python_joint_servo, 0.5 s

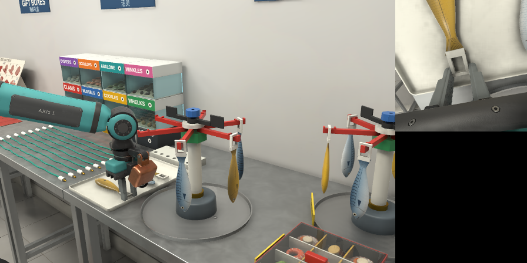R joints 12 -15 123 0 72 58, 484 -86 16, 0 0 -100, 94 35 0, 25. Base. Camera 239 -1063 528, 42 85 -31, 89 -45 -3
arm.servo_j([0.204, -0.254, 2.138, 0.005, 1.253, 1.006])
arm.gripper.move(0.025)
base.move(0.000, 0.000, 0.000)

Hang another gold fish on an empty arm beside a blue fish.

arm.servo_j([0.179, -0.288, 2.006, 0.005, 1.419, 1.032])
arm.gripper.move(0.024)
